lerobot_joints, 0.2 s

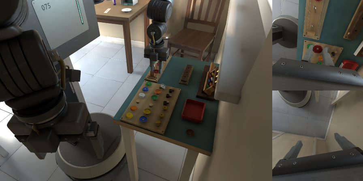R joints 132 46 -126 110 -77 24 -150, 480 -370 271, 0 0 -100, 88 47 0, 110. L joints 100 32 -116 125 -68 -6 95, 419 217 82, 1 -1 -100, 100 7 1, 31. Torso joints 688. Camera 696 -455 588, -39 64 -66, 88 48 -5
{"right_j1.pos": 131.8, "right_j2.pos": 46.5, "right_j3.pos": -126.3, "right_j4.pos": 110.4, "right_j5.pos": -76.7, "right_j6.pos": 24.4, "right_j7.pos": -150.0, "right_grip.pos": 100, "left_j1.pos": 99.7, "left_j2.pos": 31.5, "left_j3.pos": -116.1, "left_j4.pos": 125.5, "left_j5.pos": -67.7, "left_j6.pos": -5.7, "left_j7.pos": 95.1, "left_grip.pos": 29, "t1.pos": 687.6}

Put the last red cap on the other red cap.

{"right_j1.pos": 131.4, "right_j2.pos": 46.6, "right_j3.pos": -126.3, "right_j4.pos": 110.6, "right_j5.pos": -76.4, "right_j6.pos": 23.9, "right_j7.pos": -149.8, "right_grip.pos": 100, "left_j1.pos": 101.0, "left_j2.pos": 41.7, "left_j3.pos": -118.1, "left_j4.pos": 129.7, "left_j5.pos": -68.6, "left_j6.pos": -6.9, "left_j7.pos": 88.9, "left_grip.pos": 0, "t1.pos": 692.1}
